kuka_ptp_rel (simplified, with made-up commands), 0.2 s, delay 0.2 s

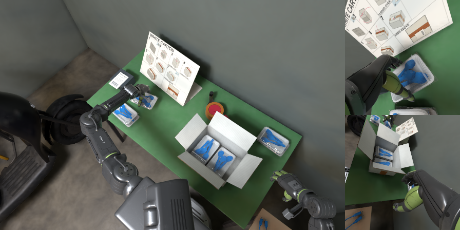R joints 45 67 -28 112 98 -79 -24, 421 -273 269, 0 1 -100, 50 87 1, 71, tips 15 4 124, 21 89 126, 4 90 125, -13 91 122, -28 92 108. L joints 60 77 -82 72 74 -37 14, 476 597 74, -10 11 -99, -98 -20 7, 96, tips 15 13 123, 21 -104 125, 3 -100 125, -13 -100 121, -27 -93 108. Torso joints 451. Base. Camera 47 -91 1311, 32 34 -89, 63 -77 -7

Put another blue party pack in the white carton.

R: GRIP(71.5)
L: PTP_REL {A1 0.88, A2 0.63, A3 0.86, A4 0.87, A5 0.04, A6 -1.76, A7 -0.29}
L: GRIP(85.2)
